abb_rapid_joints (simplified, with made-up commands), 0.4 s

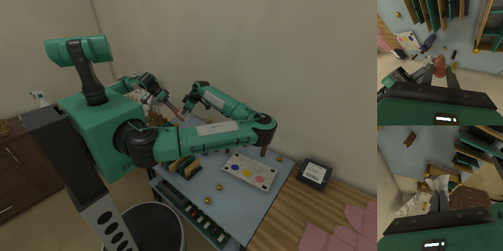R joints 90 40 -83 117 -72 64 135, 473 -19 270, -11 57 -82, -89 -43 -17, 3. L joints 80 36 -66 138 70 -85 81, 437 35 295, 39 -43 -82, 35 89 -30, 32. Torso joints 661. Base. Camera -124 -667 772, 58 59 -56, 69 -72 -6
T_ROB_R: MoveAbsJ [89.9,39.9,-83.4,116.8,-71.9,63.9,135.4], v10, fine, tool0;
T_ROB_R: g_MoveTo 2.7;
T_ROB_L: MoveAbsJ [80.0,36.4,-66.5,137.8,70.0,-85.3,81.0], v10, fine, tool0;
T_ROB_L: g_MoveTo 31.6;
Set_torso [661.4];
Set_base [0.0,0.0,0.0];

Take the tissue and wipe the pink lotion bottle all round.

T_ROB_R: MoveAbsJ [90.2,39.9,-83.9,116.1,-70.5,64.2,133.3], v10, fine, tool0;
T_ROB_R: g_MoveTo 3.8;
T_ROB_L: MoveAbsJ [80.8,36.7,-66.8,137.5,70.8,-83.9,73.5], v10, fine, tool0;
T_ROB_L: g_MoveTo 1.4;
Set_torso [658.5];
Set_base [0.0,-0.2,0.0];
